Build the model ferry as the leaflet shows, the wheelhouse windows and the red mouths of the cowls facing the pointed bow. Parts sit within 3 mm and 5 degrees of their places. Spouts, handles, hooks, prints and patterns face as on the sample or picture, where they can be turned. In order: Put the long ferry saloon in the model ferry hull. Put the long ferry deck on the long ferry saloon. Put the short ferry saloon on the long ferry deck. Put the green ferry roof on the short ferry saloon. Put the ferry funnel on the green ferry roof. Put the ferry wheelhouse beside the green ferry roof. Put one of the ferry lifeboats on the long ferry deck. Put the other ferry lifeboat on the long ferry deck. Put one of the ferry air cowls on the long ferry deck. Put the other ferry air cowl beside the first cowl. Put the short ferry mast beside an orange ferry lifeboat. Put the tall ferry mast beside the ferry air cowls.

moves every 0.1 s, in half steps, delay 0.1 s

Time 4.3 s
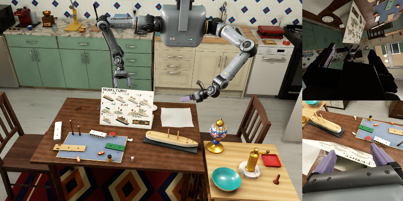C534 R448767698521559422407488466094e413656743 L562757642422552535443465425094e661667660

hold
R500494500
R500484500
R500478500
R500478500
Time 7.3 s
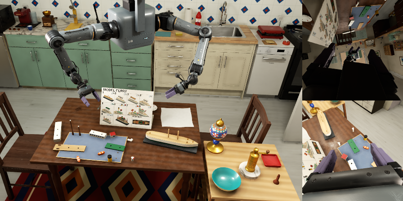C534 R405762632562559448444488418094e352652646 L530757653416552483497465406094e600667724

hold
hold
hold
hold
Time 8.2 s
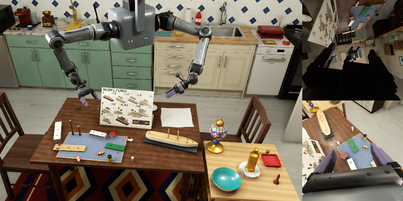C534 R398765633560560447441488420075e352653647 L529756653416551484497465406094e600667724

R409526502508520507500 L468486494498502508500
R398528503511524506500 L460482493497504510500
R394530503513524506500 L453478495494504511500
R394530503513524506500 L447474493494504513500
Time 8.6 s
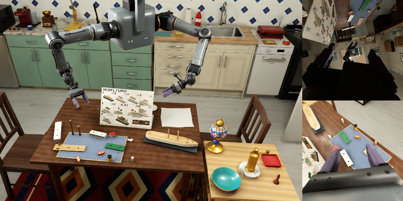C534 R379770633550566444431491429072e350655649 L522753651412546484497463407094e599670723

R396530504511524506500 L442468491493504515500
R396530502511524506500 L437462492493504515500
R396534504513524506500 L435456493494506517500
R398540504513526506500 L433452493494506519500
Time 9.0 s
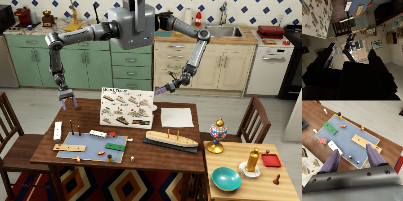C534 R356777634536573442419494442072e348659652 L509745650408535485498458409094e597673720

R406554505513526504500 L430446494491504522500
R417568504514524502500 L430438496491504522500
R434578504512524502500 L430432496490504524500
R446582503511522504500 L435426493489504526500
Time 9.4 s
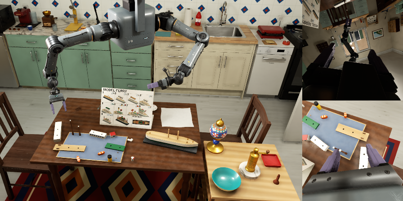C534 R336790635524580444410497457072e346669659 L493732648403519487502452412094e594678718

R461580502511520504500 L440422497489504526500
R472574501510518501500 L442414498489502526500
R483566501508516501500 L448410498489502528500
R486558504508514501500 L456406500489502528500
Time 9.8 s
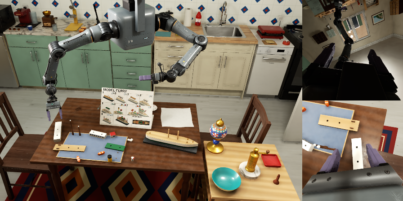C534 R328807635516584448404500471072e346681666 L479714647401498489510446417094e591683715

R491548501506508502500 L466404500486500529500
R496538501504504501500 L473402500488498530500
R497526501502502501500 L483402501488498530500
R498516499 L491400501488496530500
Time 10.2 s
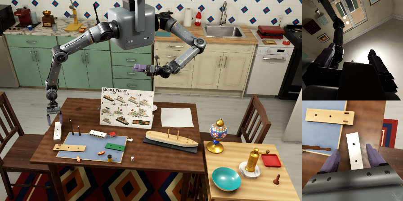C534 R326816635513586450403500476072e347688670 L472692647404476490523442422094e588688715

R498508499 L502402501488494530500e491518501
L511404504488494530500e493514502
L520408502489494528500
L528412503489494528500
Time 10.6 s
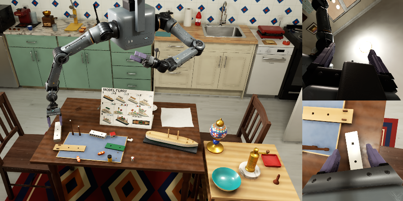C534 R326818635512586450403500476072e347690671 L473671648412454490539442429094e587691715

L537418504489492528500
L541424505489490526500
L546430507490490524500
L551436506490490524500
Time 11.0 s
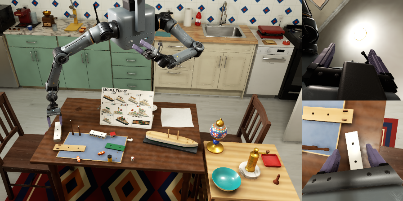C534 R326818635512586450403500476072e347690671 L482653649423437489554445436094e586695718

L553444507491490522500
L553450507491490520500
L554456507492490518500
L554460509494490519500
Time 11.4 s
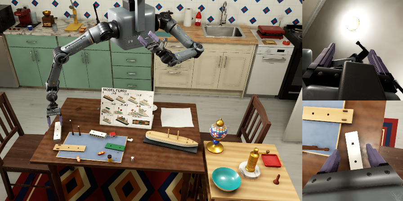C534 R326818635512586450403500476072e347690671 L493640650436424489567451445094e587698722

L552466509494490517500
L547472509495490515500
L546478509496490513500
L541482509494490511500
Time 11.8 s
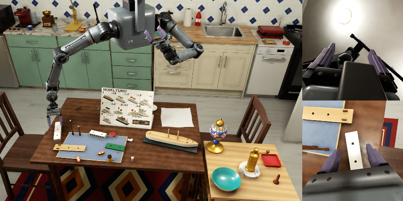C534 R326818635512586450403500476072e347690671 L506633653447416487578458453094e587701726

L537484508494492511500
L532486506497494510500
L523490506498496508500
L520494504498496506500
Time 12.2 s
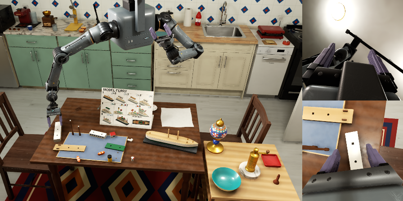C534 R326818635512586450403500476072e347690671 L512630654453413487582462458094e588702728

L514496502e505496504
L508498502499498502500
L504498501
hold
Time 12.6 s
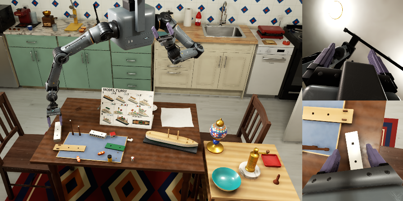C534 R326818635512586450403500476072e347690671 L515629655455412487584463460094e588702729

hold
hold
R500506500 L500506500
R500518500e499518502 L500520500e500518500
R502534501e498534499 L500534500e502534501
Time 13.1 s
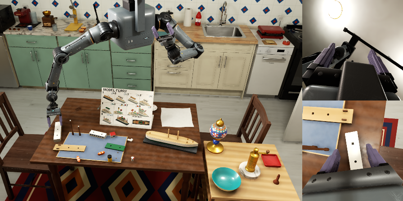C534 R326819635512586450403500476072e348692671 L515630655455411487584463460094e588704729

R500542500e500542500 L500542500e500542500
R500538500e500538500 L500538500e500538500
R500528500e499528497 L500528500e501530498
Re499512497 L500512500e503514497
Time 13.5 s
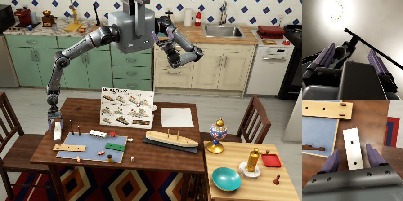C534 R326828635512586450403500476072e347700671 L515639655455411487584463460094e588712729

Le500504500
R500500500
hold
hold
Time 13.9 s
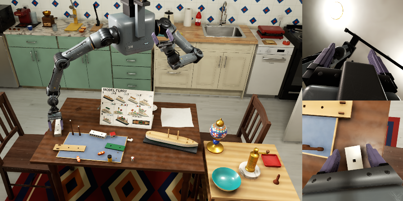C534 R326828635512586450403500476072e347700671 L515640655455411487584463460094e588712729

R497496516
R493492534
R488492549500502500500 L500500500
R489494553
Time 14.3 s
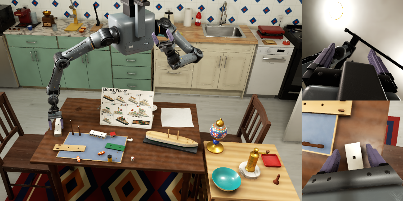C534 R324827642512586450403500477072e346699672 L515640655455412487584463460094e588712729

R493500548
R494504538
R494508523
R496510513
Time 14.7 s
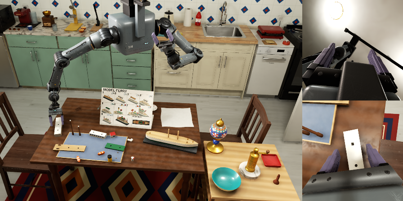C534 R323827650512586450403500477072e346701677 L515640655455412487584463460094e588712729

hold
hold
hold
R499514502
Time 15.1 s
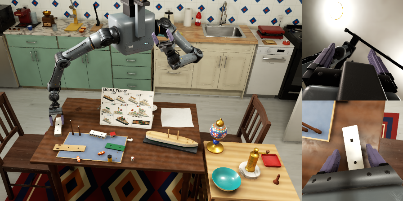C534 R322828651512586450403500477072e346702678 L515640655455411487584463460094e588712729

R499528502
R501534503
R499528502
R500520500
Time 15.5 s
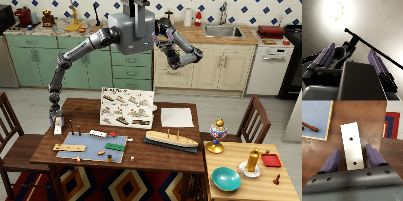C534 R322834651512586450403500477072e349709682 L515640655455412487584463460094e588712729

R500514500
hold
hold
hold
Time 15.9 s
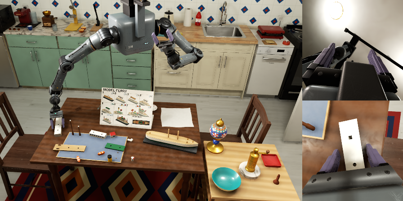C534 R322836651512586450403500477072e350711683 L515640655455411487584463460094e588712729

R500500500500500500460
R499500502500500500460
R500500500500500500460
hold
R500500500500500500460
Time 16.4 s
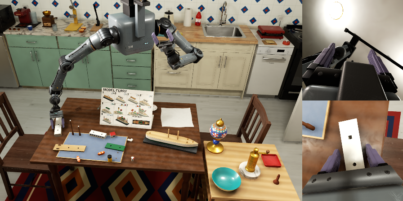C534 R322836651512586450403500477055e350711683 L515640655455411487584463460094e588712729

R500500500500500500460
R500500500500500500490
R500500500500500500490
R500500500500500500490
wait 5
R500480500
R500456500
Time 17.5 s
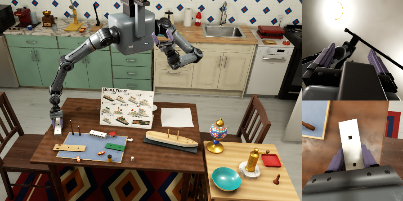C534 R323836651512586450403500477047e349709682 L515640655455412487584463460094e588712729

R499426497
R503406499
R507392498
R516388497501496498500
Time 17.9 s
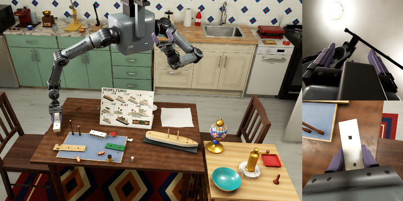C534 R323819651511586450403500477047e344689670 L515640655455411487584463460094e588712729

R533396494501492498500
R555410493500488500500
R581438491500486500500
R601466487499484497500
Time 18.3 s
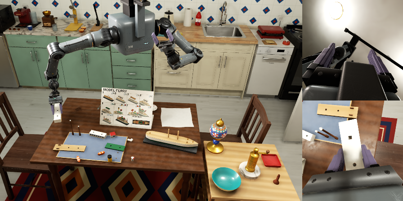C534 R332797650514586451404499471047e347672655 L515640655455411487584464460094e588712729

R614486485499482497500
R621496485501482498500
R621500485500482500500
R621500485500484500500
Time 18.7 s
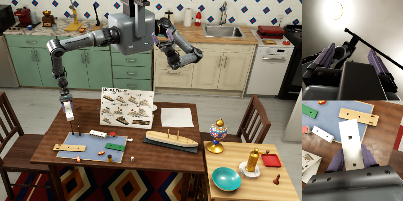C534 R361794646522586453410499457047e350667649 L515640655455411487584463460094e588712729

R620500487501484498500
R619500484501482498500
R619500484500482500500
R620498487500484500500
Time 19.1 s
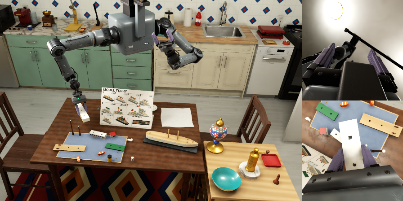C534 R384794644527586456415500447047e351667648 L515640655455411487584463460094e588712729

R620498487501484498500
R618500486501484498500
R618498486500484500500
R620498487500484500500
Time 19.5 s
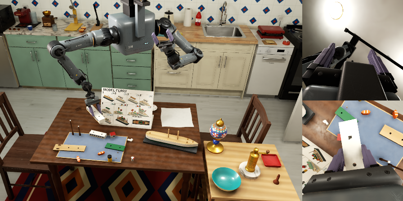C534 R411795641532586460422500437047e349673651 L515640655455411487584463460094e588712729

R620498487500482500500
R618498486503482499500
R619498484503484499500
R619498484500484500500
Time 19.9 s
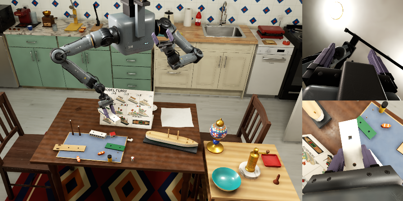C534 R438794637537586465431500428047e350690656 L515640655455411487584463460094e588712729

R618500488500484500500
R618500488500484500500
R618498486500482500500
R621498485500482500500
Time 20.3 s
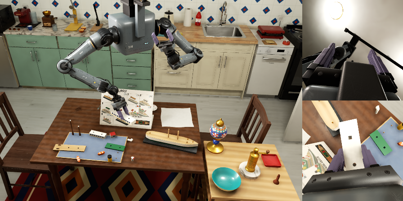C534 R464795634541586469441500419047e362713657 L515640655455411487584464460094e588712729

R618498486501484498500
R618498488501484498500
R618500488500484500500
R620500487500484500500
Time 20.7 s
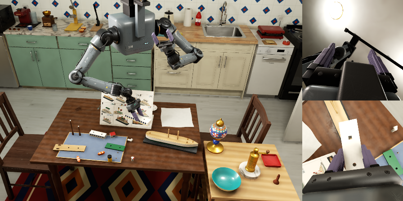C534 R491794631546585475452500413047e383729654 L515640655455411487584464460094e588712729

R618498486500484500500
R614498487500484500500
R605498488500484500500
R599498488500486500500
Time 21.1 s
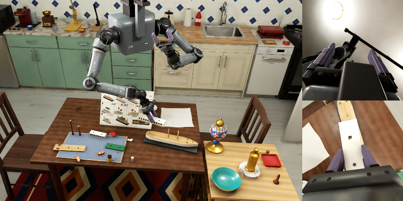C534 R517795628548585481463500407047e407735649 L515640655455411487584464460094e588712729

R585498490500488500500
R575500491500490500500
R559504494500494500500
R546508496500498500500e547500503
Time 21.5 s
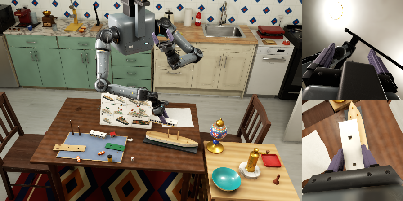C534 R535795626549586485471500404047e424735647 L515640655455411487584463460094e588712729

R528512497500498500500e530502506
R516512497
R505506497
hold
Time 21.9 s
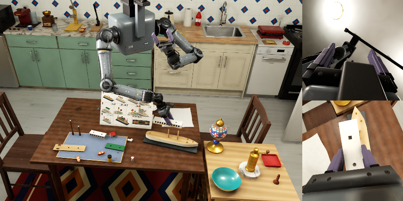C534 R541797626550586486472500404047e429735647 L515640655455411487584463460094e588712729

hold
hold
hold
R506500483
R513502466
